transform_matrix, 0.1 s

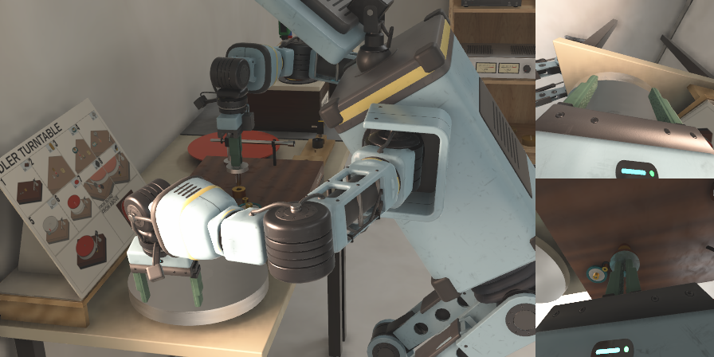R 470 -111 167, -1 0 -100, 0 -100 0, 6. L 457 390 99, 1 -22 -98, 100 2 1, 90. Base. Camera -40 1573 856, 23 -89 -39, -97 -23 -5
right matrix: 1.000 -0.002 -0.010 0.470 -0.002 -1.000 -0.001 -0.111 -0.010 0.001 -1.000 0.167; gripper: 0.006
left matrix: -0.019 1.000 0.010 0.457 0.975 0.020 -0.222 0.390 -0.222 0.006 -0.975 0.099; gripper: 0.090
base: 0.000 0.000 0.000

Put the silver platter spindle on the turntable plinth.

right matrix: 1.000 -0.001 -0.009 0.469 -0.001 -1.000 -0.001 -0.111 -0.009 0.001 -1.000 0.167; gripper: 0.000
left matrix: -0.019 1.000 0.009 0.457 0.975 0.020 -0.221 0.390 -0.221 0.004 -0.975 0.100
